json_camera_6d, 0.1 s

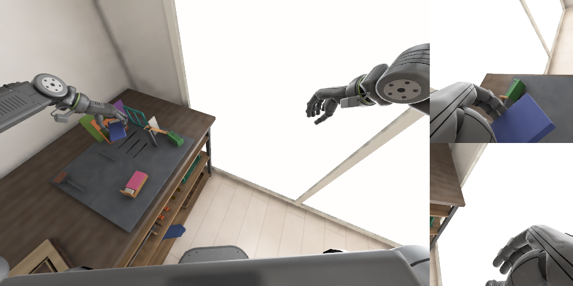R 283 -73 448, 0 61 79, -23 -77 60, 17, tips 13 25 105, 18 54 105, 4 54 105, -11 54 102, -23 56 92. L -373 -59 594, -2 64 77, -87 36 -32, 45, tips 13 -11 105, 20 -68 106, 6 -68 106, -8 -35 47, -18 -35 43. Base. Camera 640, 0 -61 -79
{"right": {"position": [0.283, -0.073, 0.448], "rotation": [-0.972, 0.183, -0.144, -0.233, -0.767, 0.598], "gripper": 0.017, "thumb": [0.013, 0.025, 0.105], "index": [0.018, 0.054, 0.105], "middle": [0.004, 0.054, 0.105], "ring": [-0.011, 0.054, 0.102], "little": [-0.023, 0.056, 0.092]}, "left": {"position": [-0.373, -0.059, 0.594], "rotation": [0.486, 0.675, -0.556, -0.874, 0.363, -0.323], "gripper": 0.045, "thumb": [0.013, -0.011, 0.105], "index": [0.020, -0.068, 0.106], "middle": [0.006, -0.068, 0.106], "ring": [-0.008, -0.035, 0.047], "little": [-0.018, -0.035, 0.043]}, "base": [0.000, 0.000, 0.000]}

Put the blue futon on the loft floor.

{"right": {"position": [0.283, -0.073, 0.449], "rotation": [-0.972, 0.183, -0.144, -0.233, -0.767, 0.598], "gripper": 0.017, "thumb": [0.013, 0.025, 0.105], "index": [0.018, 0.054, 0.105], "middle": [0.004, 0.054, 0.105], "ring": [-0.011, 0.054, 0.102], "little": [-0.023, 0.056, 0.092]}, "left": {"position": [-0.413, -0.068, 0.594], "rotation": [0.670, 0.569, -0.477, -0.742, 0.500, -0.446], "gripper": 0.030, "thumb": [0.014, -0.029, 0.102], "index": [0.019, -0.057, 0.105], "middle": [0.005, -0.058, 0.104], "ring": [-0.009, -0.035, 0.047], "little": [-0.018, -0.035, 0.043]}, "base": [0.000, 0.000, 0.000]}
